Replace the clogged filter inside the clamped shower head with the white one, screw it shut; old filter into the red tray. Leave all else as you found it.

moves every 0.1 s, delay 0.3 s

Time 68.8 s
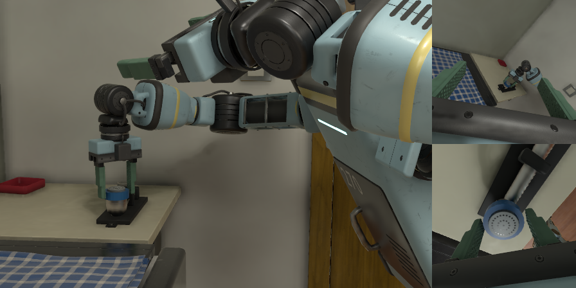C509 R443584580500600500584500554064e507544620 L484502435434507575566458562110e584521356

R500500500500547501500
R500500500500537500474
R500500500500523500500
hold
R501500500500490500500
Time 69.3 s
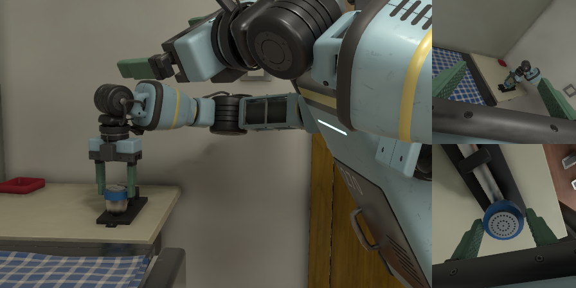C509 R443584580500600500593500464064e507544620 L484502435434507575566458562110e583521356

R500500500500474500500
R500500500500462500500
R500500500500454499500
R500500500500451499500
R500500500500450499500
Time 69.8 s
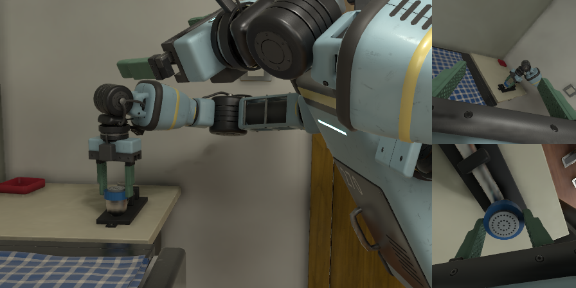C509 R443584580500600500599500483056e507545620 L484502435434507575566458562110e583521356

R500500500500450499500
R500499500500451499500
R500499500500450498500
R500498500501450498500
R500498500501451499500e499494500
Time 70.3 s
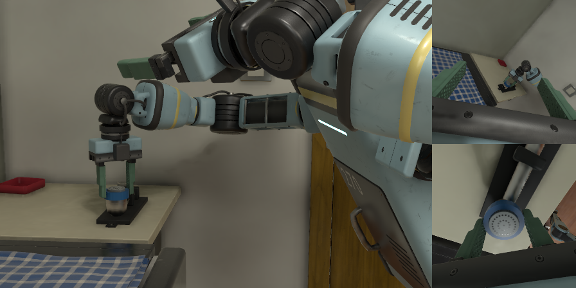C509 R443584580499600500572501569056e507544620 L484502435434507575566458562110e583521356

R500498500501450499500
R500497500501450499500
R500497500501451499500
R500496500501451499500
R500496500501451500500
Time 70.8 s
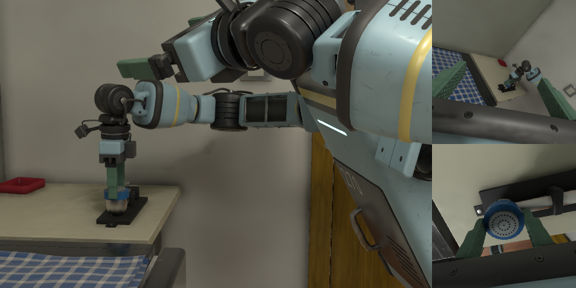C509 R443584580500600499487501599056e507542621 L484502435434507575566458562110e583521356

R500496499501450500500
R500495499501451500500
R500495499501457500500
R500494499501466500500
R500494499501481500500
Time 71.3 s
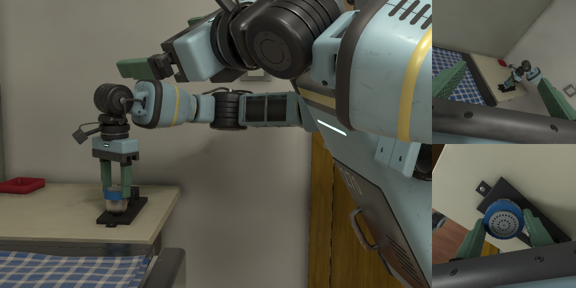C509 R443584580500600499414500550056e507542620 L484502435434507575566458562110e583521356

R500494499500493500500
hold
hold
R500494499500487500500
R500494499500472500500
